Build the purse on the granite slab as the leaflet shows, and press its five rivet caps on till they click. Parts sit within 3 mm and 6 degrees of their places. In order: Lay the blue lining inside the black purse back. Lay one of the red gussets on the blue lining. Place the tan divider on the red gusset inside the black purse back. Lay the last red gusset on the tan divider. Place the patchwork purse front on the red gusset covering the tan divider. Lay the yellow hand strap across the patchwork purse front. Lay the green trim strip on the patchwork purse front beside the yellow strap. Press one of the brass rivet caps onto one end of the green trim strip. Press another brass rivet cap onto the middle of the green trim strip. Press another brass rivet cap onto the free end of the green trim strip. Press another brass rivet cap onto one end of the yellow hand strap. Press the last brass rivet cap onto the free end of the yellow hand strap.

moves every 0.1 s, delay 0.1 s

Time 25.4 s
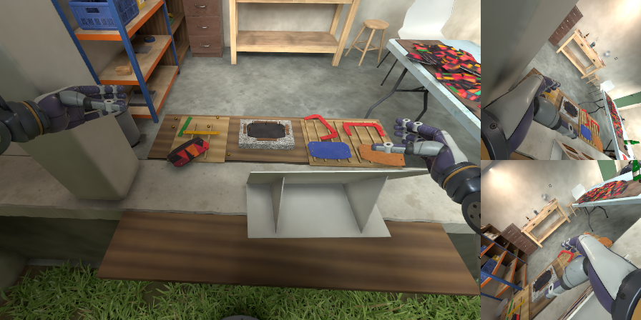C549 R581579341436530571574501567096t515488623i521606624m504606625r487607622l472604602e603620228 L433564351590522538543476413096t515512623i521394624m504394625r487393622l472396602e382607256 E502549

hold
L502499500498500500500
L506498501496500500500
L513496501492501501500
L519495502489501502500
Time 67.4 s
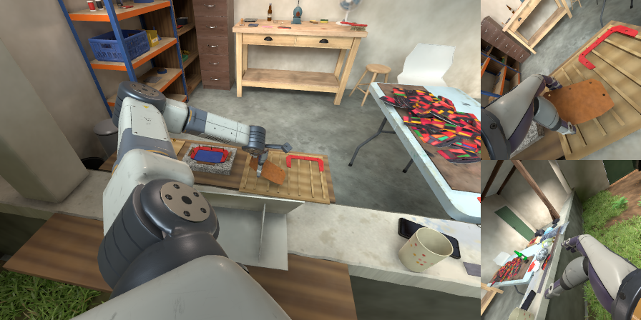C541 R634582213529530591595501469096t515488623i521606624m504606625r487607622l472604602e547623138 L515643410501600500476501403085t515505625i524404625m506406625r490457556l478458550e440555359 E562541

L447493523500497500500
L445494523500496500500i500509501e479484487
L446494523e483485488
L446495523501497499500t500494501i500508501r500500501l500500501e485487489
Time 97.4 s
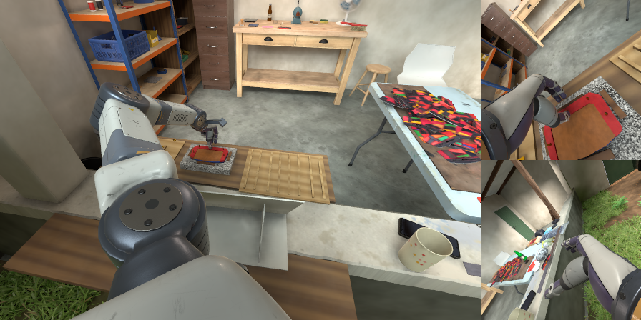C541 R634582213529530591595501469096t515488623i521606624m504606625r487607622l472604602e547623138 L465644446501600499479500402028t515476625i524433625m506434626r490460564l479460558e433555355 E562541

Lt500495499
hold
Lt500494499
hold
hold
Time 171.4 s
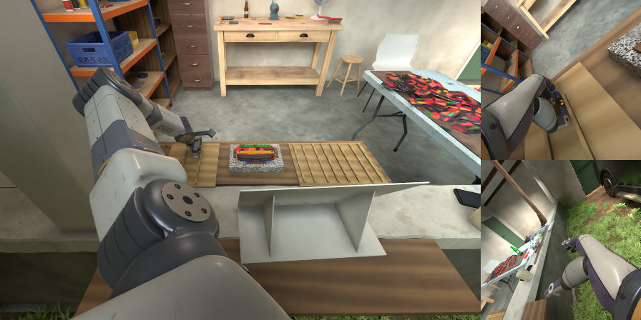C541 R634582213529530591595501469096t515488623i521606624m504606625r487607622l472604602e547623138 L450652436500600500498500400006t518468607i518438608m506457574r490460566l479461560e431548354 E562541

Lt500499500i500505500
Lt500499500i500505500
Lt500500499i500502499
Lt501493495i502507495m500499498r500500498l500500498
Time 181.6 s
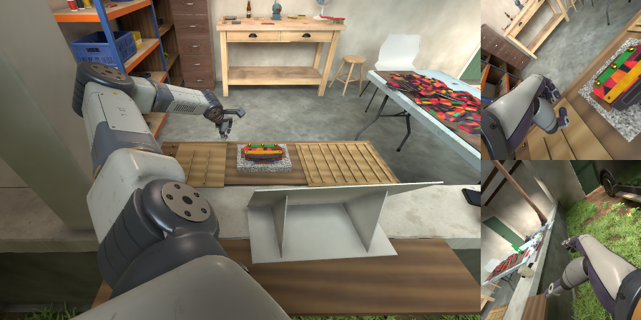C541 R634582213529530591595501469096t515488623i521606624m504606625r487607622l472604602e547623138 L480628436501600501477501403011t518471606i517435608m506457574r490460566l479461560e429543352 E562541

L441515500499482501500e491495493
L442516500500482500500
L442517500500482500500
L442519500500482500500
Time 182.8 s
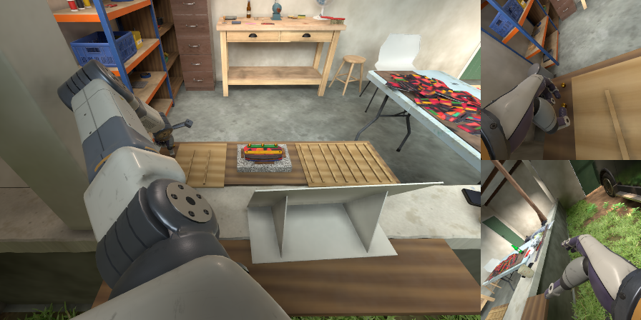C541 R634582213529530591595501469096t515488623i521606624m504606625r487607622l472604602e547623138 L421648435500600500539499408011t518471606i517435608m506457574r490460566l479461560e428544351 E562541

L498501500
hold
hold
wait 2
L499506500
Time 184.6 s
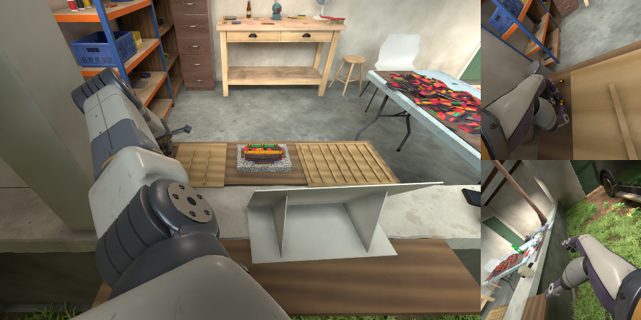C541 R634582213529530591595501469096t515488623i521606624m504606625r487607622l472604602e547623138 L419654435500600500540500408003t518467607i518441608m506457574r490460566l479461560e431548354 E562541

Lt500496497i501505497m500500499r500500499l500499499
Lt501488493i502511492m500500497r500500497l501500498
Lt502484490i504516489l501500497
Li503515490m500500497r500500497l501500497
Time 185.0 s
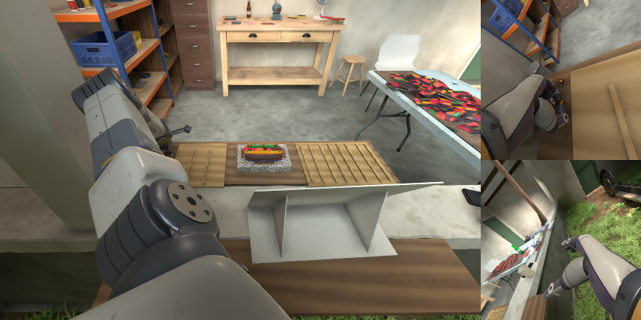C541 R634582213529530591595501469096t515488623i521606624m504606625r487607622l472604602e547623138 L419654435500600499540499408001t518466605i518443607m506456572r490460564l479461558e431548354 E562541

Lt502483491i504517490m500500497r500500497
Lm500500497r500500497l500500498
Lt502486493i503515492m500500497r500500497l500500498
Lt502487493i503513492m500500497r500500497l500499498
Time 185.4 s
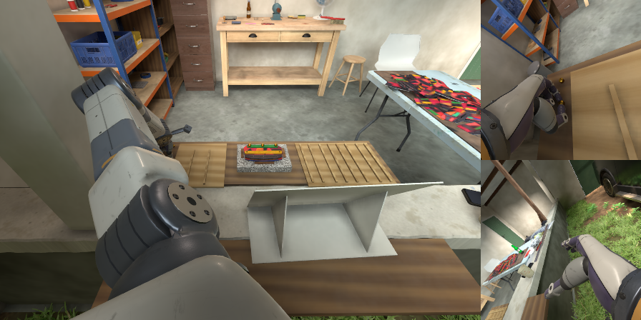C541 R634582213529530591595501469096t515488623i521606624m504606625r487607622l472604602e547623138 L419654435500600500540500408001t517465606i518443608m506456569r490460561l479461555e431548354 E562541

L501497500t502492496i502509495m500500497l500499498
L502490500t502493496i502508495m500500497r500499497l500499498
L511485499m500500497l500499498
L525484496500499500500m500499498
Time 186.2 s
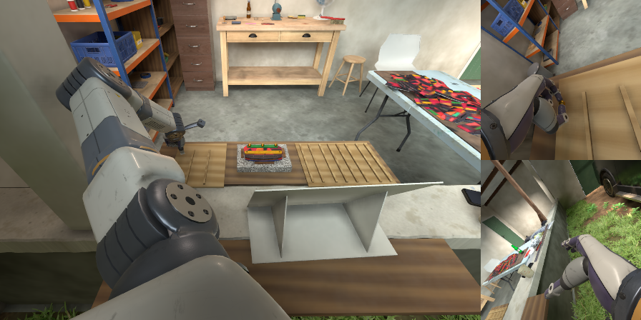C541 R634582213529530591595501469096t515488623i521606624m504606625r487607622l472604602e547623138 L435646433500600500541500409002t518466606i519443608m506455563r490459557l478459551e428543351 E562541

L556491493500499500500t501488494i502512493
L555491492t502486493i502514491
L555492492500499500500t503486493
L556492493t504485492i499515490
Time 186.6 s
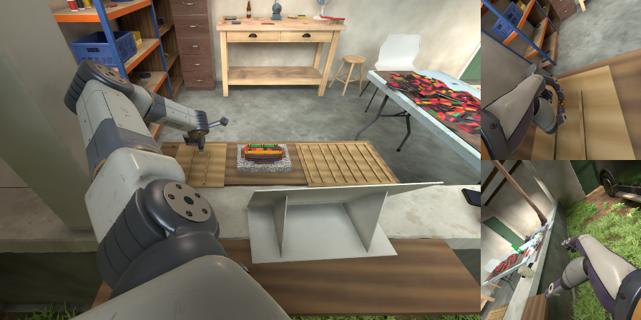C541 R634582213529530591595501469096t515488623i521606624m504606625r487607622l472604602e547623138 L457642430500600500542500409001t516465606i521443608m506455562r490458556l478459551e429544352 E562541

L555492493499499500500t504483491i503517489
L555491492499499500500t503485491i503515490
L555491492t502489494i502511493m500499499r500499499l500499499
L555491493500499500500t502493496i502508495
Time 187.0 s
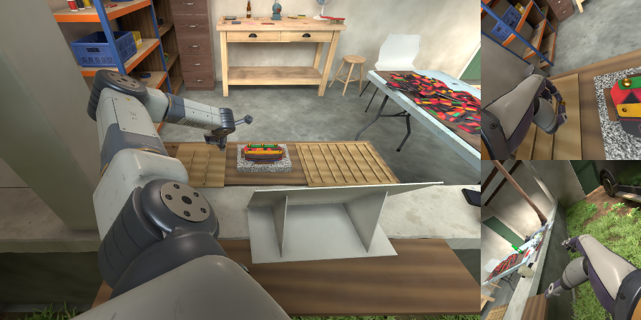C541 R634582213529530591595501469096t515488623i521606624m504606625r487607622l472604602e547623138 L479639427500600500544500410001t517465606i519443608m506455562r490458556l478458551e434549356 E562541

L552492493
L547493494500499500500m500500501
L536495495i501508495
L525496497
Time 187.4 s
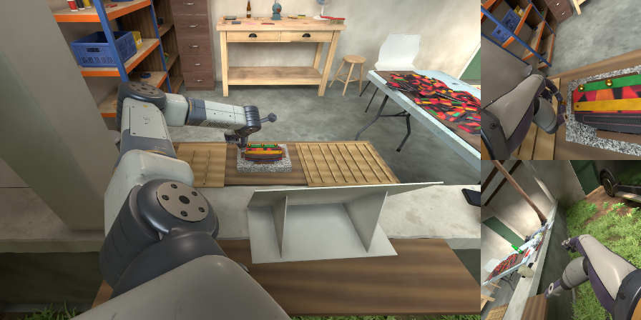C541 R634582213529530591595501469096t515488623i521606624m504606625r487607622l472604602e547623138 L498636425500600500545500411002t518466606i519443608m506455562r490457555l478458550e442556360 E562541

L514498498
L507499499
hold
hold
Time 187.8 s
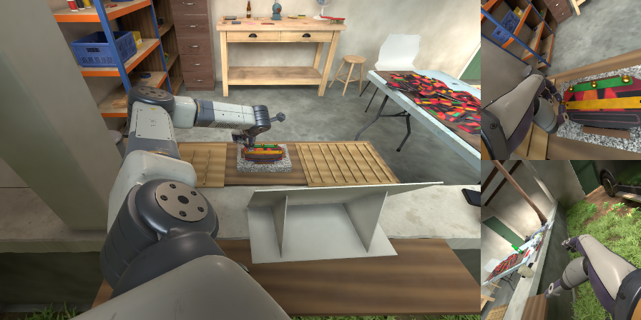C541 R634582213529530591595501469096t515488623i521606624m504606625r487607622l472604602e547623138 L503635424500600500545500411002t518466606i518443608m506455563r490457555l478458550e447559362 E562541

hold
hold
L500500500
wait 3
L499504500498500499500t501491496i502509494
L499507501497500499500
L499509501496500500500
L500508500
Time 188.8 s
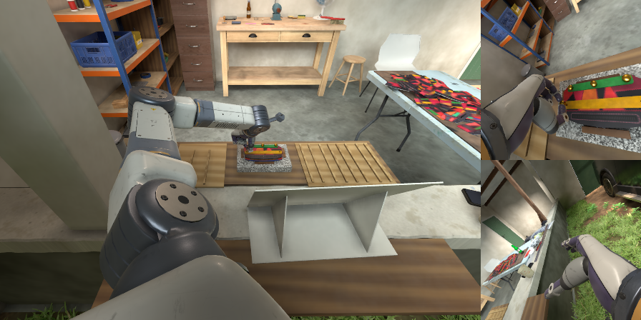C541 R634582213529530591595501469096t515488623i521606624m504606625r487607622l472604602e547623138 L503636424501600497545497411002t518466606i519443608m506455563r490457555l478458550e447559362 E562541

L500507500499500500500
L499506500
L499506500
L499506500
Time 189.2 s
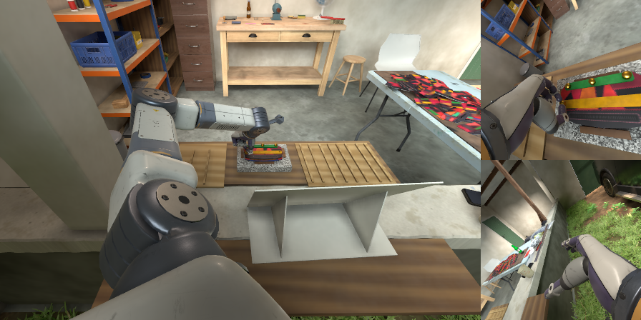C541 R634582213529530591595501469096t515488623i521606624m504606625r487607622l472604602e547623138 L503639424500600495545496411002t518466606i519443608m506455563r490457555l478458550e448560362 E562541

L500506500
L500507500t501490495i502510493
L500509500t502488494i503513492l501501501
L500510500t502486493i503514491
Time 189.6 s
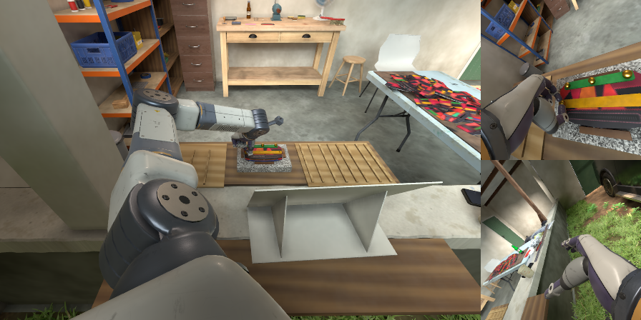C541 R634582213529529591595501469096t515488623i521606624m504606625r487607622l472604602e547623138 L503640425501600496545496411002t518466606i518443607m506455563r490457555l478458550e448561363 E562541

Lt502484492i504516490
Lt502482490i504518488
Lt503480489i505520486
hold
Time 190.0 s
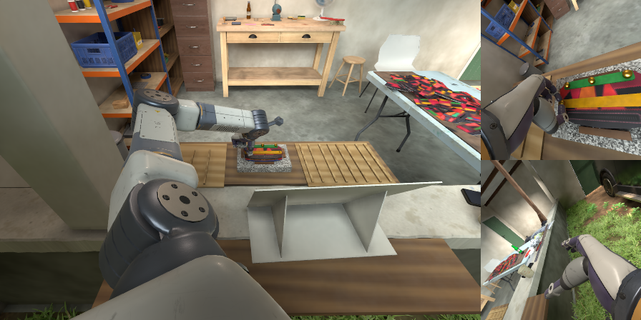C541 R634582214529529591595501469096t515488623i521606624m504606625r487607622l472604602e547623139 L503640425501600496545496411002t518466605i519443607m506455563r490457555l478458551e448561363 E562541

hold
L500506500
L500503500t502485492i503516490
L500501500t501495498i501506497
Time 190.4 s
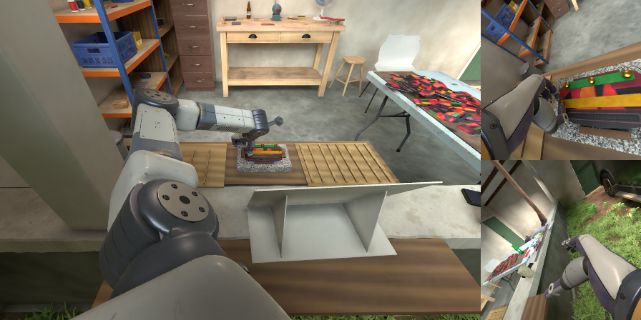C541 R634582213529529591595501469096t515488623i521606624m504606625r487607622l472604602e547623138 L503640425501600496545496411002t518466605i519443607m506455563r490457555l478458551e448561363 E562541

L500500500t500501500i500499500
Lt500504500i499497500
Lt500506501i499495500
L500500500t500507502i499492500m500501505r500502504l500500503
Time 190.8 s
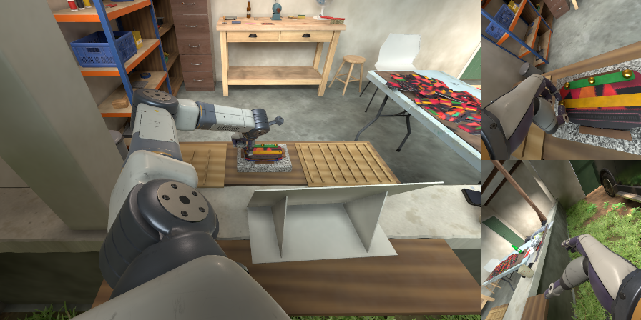C541 R634582213529530591595501469096t515488623i521606624m504606625r487607622l472604602e547623138 L503640424500600495545496411005t517468605i518441608m506455563r490457555l478458551e448561362 E562541

Lt500502501i499494500m500502507r500501503l500501503
Lm500502507r500502507l501502506
L500495500m500500506r500501504l500501504
L499488501m500500505r500500502
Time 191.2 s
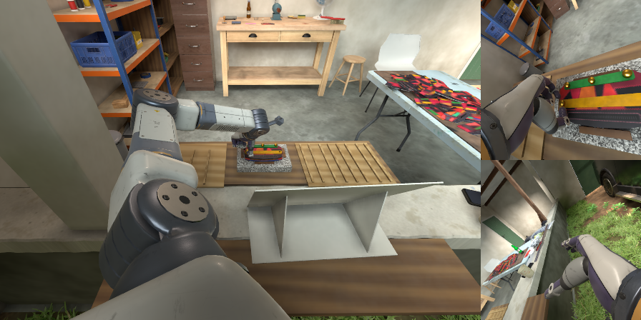C541 R634582213529530591595501469096t515488623i521606624m504606625r487607622l472604602e547623138 L503640424500600495545496411011t517471607i517434608m506457570r490459561l478460555e448561362 E562541

L490484503r500500502l500500502
L475488507
L461496512r500500502
L451503515501499500500i500501500r500500502l501500501
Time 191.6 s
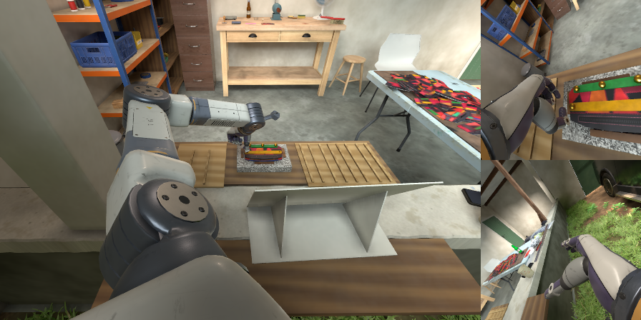C541 R634582213529530591595501469096t515488623i521606624m504606625r487607622l472604602e547623138 L497635426500600496545496411011t517471607i517434608m506457574r490459564l478460558e445558361 E562541

L447508517
L444510517
L445510517501500500500r500501501l500501501e484490492
L445509517e486492493
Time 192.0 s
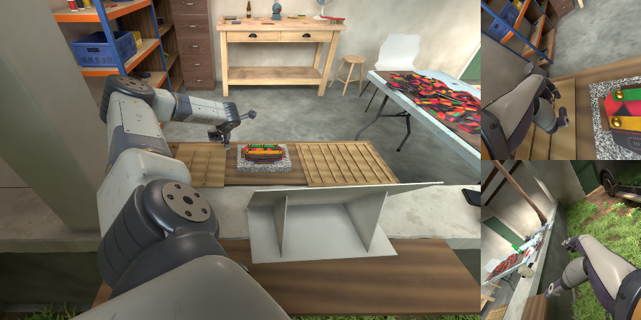C541 R634582213529530591595501469096t515488623i521606624m504606625r487607622l472604602e547623138 L477638432500600496546497411011t517471607i517435608m506457574r490459565l479460559e437552358 E562541

L445509517e489494494
L445508517501499500500
L444510517
L446510516
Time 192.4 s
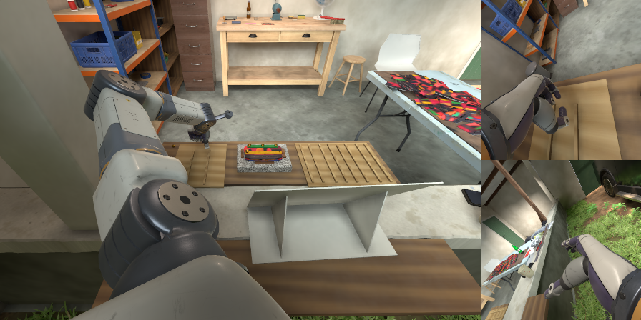C541 R634582213529530591595501469096t515488623i521606624m504606625r487607622l472604602e547623138 L455642439500600497546498411010t517471607i517435608m506457574r490460566l478461560e433549355 E562541

L446510517501500500500
L445510517
L447509516
L453508514501499501500
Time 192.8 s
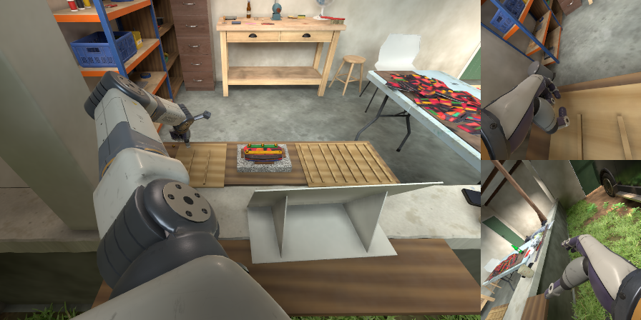C541 R634582213529530591595501469096t515488623i521606624m504606625r487607622l472604602e547623138 L434646445501600498546498411010t517471607i517435608m506457574r490460566l478461560e434550356 E562541

L463506512
L475504508501500501500
L486502505501500500500
L493502502501500500500
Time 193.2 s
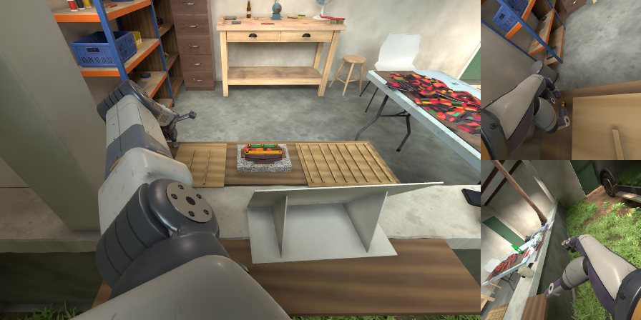C541 R634582213529530591595501469096t515488623i521606624m504606625r487607622l472604602e547623138 L420648449500600499546499411010t517471607i517435608m506457574r490460566l478461560e438555358 E562541

hold
hold
hold
hold
hold
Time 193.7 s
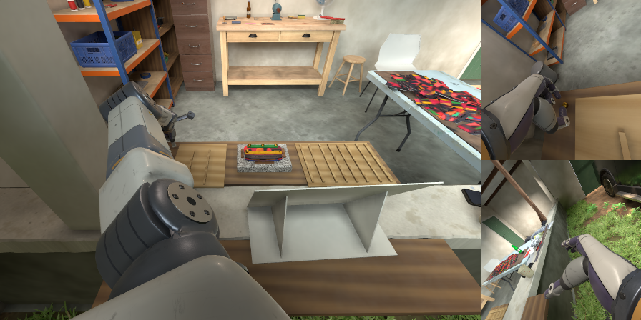C541 R634582213529530591595501469096t515488623i521606624m504606625r487607622l472604602e547623138 L419648449500600500547500412010t517471607i517435608m506457574r490460566l478461560e438556358 E562541

hold
L499506500
L498511500
L498515500
L498513500
hold
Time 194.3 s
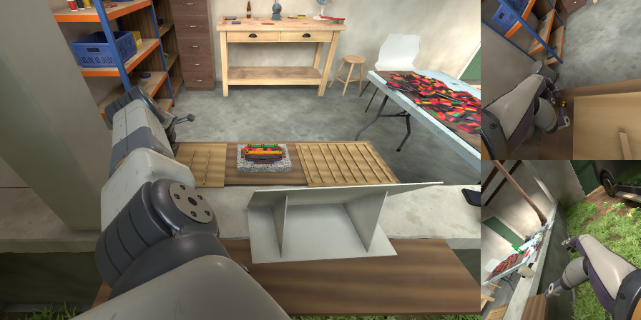C541 R634582213529530591595501469096t515488623i521606624m504606625r487607622l472604602e547623138 L419652449500600500547500412010t517471607i517435608m506457574r490460566l478461560e440559359 E562541

hold
L500500500
Lt500495500i501505500
hold
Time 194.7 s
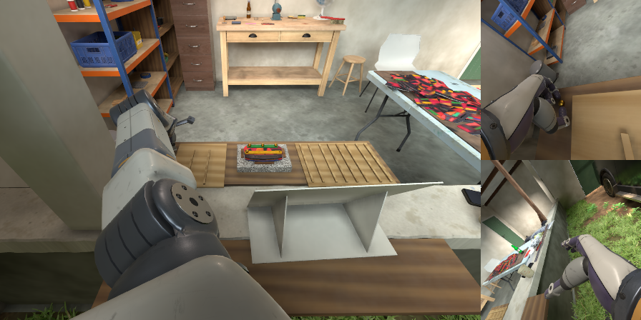C541 R634582213529530591595501469096t515488623i521606624m504606625r487607622l472604602e547623138 L418654449500600500547500412010t517471607i517435608m506457574r490460566l478461560e441561359 E562541

Li501505500
Li500505500
Li500505500
Lt500501499i500502499
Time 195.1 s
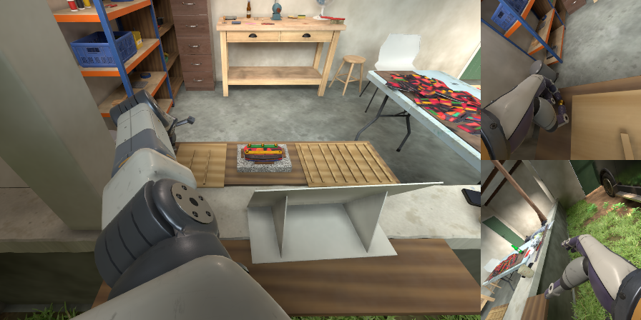C541 R634582213529530591595501469096t515488623i521606624m504606625r487607622l472604602e547623138 L418654449500600500547500412003t517467607i518441608m506457574r490460566l478461560e441561359 E562541

Lt501493495i502508495m500500498r500499498l501499498
Lt502485491i503513491m500500497r500500497
Lt502484491i503514491m500500497l501500497
Lt502483491i503516491m500500497r500500497l501500497
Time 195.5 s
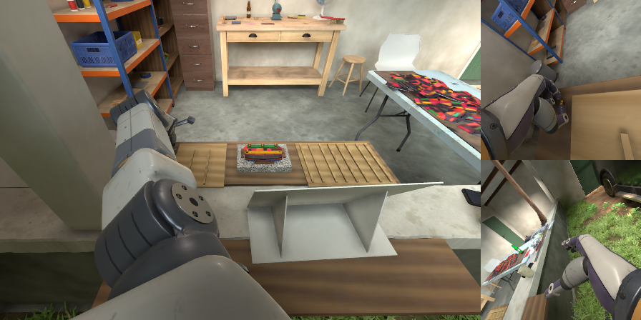C541 R634582213529530591595501469096t515488623i521606624m504606625r487607622l472604602e547623138 L418654449500600500547500412001t518466605i519443607m506457572r490460564l479460558e441561359 E562541

Lt502484492i503515492m500500497r500500497
Lt502489495i502511495m500500497r500500497l500500498
Lt501493496i501507496m500500497r500500497l500500498
Lm500500497l500500498
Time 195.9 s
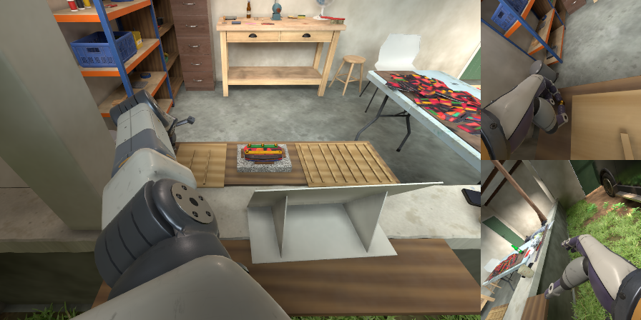C541 R634582213529530591595501469096t515488623i521606624m504606625r487607622l472604602e547623138 L418654449500600500547500412001t517466606i518443608m507457568r490460560l479461555e441561359 E562541

L501496500t501492496m500500497r500499497l500499498
L503489500m500500497l500499498
L512484497
L525484493
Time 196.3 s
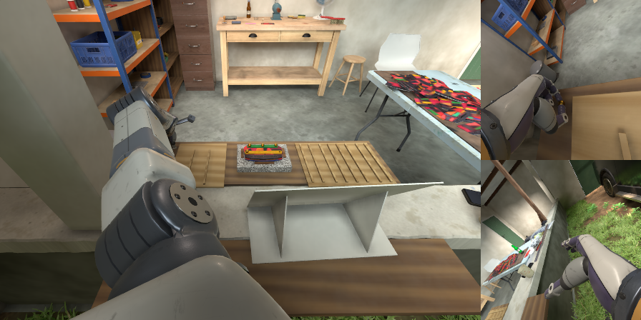C541 R634582213529530591595501469096t515488623i521606624m504606625r487607622l472604602e547623138 L419651449500600500547500412001t517466606i518443608m507456564r490459557l479460552e440559359 E562541

L539486491m500499499r500499499l500499499
L549488490500501500500
L554490489t502490495i502509495
L556490488500501500500t502489494i502511493r499499499
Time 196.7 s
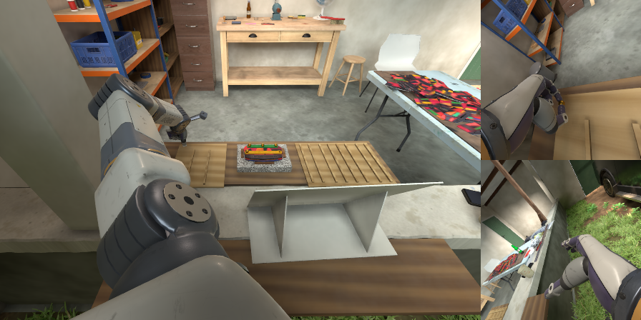C541 R634582213529530591595501469096t515488623i521606624m504606625r487607622l472604602e547623138 L435646446500600500546500411002t517466606i518443608m507456563r490458557l478459551e435552356 E562541

L556490488500501500500t502487493i503512492
L555490488t502485492i503514491r499499499
L556491488t502483491i503515490
L556491488499501500500t503482490i504516489
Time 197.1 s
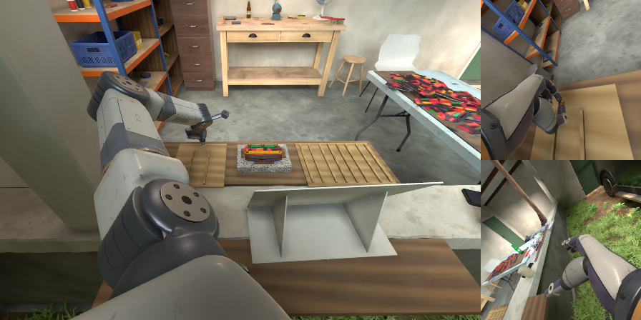C541 R634582213529530591595501469096t515488623i521606624m504606625r487607622l472604602e547623138 L457642441500600500546500411001t517466606i519443608m507455563r490458556l478459551e434550356 E562541

L556491488t503484491i503515490m500499499r500499500
L556491488t502489494i502511493r500499499l500499499
L556491488500501500500t502491496i502509495
L556491488t502493497i501508496
